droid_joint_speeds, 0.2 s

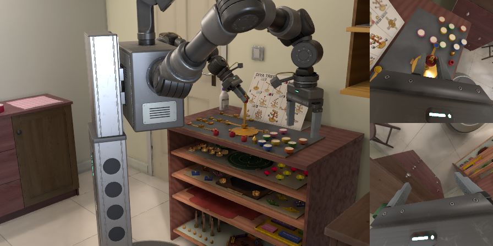R joints -12 127 11 118 -67 30 132, 381 -495 271, 0 0 -100, 0 100 0, 110. L joints 100 60 -107 117 -36 -6 -83, 564 242 176, 47 -53 -71, -74 -67 0, 27. Torso joints 631. Base. Camera -263 -1435 619, 29 91 -29, 95 -30 -2

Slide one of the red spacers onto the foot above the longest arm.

[0.01, -0.01, -0.01, 0.00, -0.01, 0.00, -0.01, 0.00, -0.42, -0.05, -0.10, -0.13, 0.37, -0.19, -0.33, 0.81, -0.001, 0.000, 0.000, 0.00]
